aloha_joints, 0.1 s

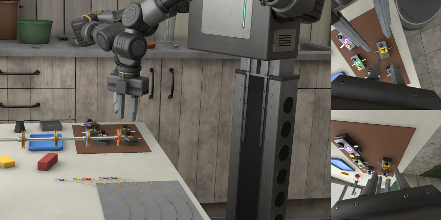R joints 66 33 -83 117 -48 -36 74, 509 -51 66, 42 52 -74, -90 33 -28, 45. L joints 106 -7 -135 80 -41 24 -155, 550 5 66, -2 -7 -100, -39 92 -5, 28. Torso joints 679. Base. Camera 1544 1212 443, -67 -71 -22, -73 68 4
[1.845, -0.131, -2.361, 1.396, -0.715, 0.421, -2.707, 0.25, 1.147, 0.584, -1.455, 2.046, -0.836, -0.635, 1.297, 0.41, 0.679, 0.000, 0.000, 0.000]

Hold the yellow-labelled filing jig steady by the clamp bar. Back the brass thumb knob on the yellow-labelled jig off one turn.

[1.873, -0.211, -2.428, 1.394, -0.676, 0.437, -2.931, 0.25, 1.059, 0.622, -1.397, 2.059, -0.760, -0.653, 1.524, 0.41, 0.679, 0.000, 0.000, 0.000]
